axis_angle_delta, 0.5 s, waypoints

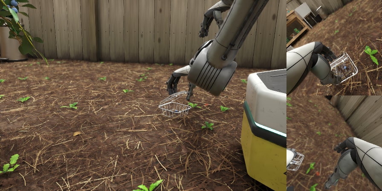R 621 -77 346, 0 0 -100, 100 0 0, 104, tips 9 -10 133, 25 112 135, 7 113 135, -11 113 131. L 615 82 99, 11 3 -99, -96 -26 -11, 60, tips 12 -13 134, 25 -89 135, 6 -89 135, -11 -90 132. Camera -268 798 407, 83 -49 -27, -51 -86 1

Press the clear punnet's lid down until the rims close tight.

right position: 0.0 0.0 0.0; rotation: -0.35 -0.93 0.02 0.1
left position: -3.0 -0.8 -3.7; rotation: -0.29 0.96 0.00 3.1; gripper: 6.1; thumb: 0.0 0.0 0.0; index: 0.0 0.1 0.0; middle: 0.0 0.0 0.0; ring: 0.0 0.0 0.0
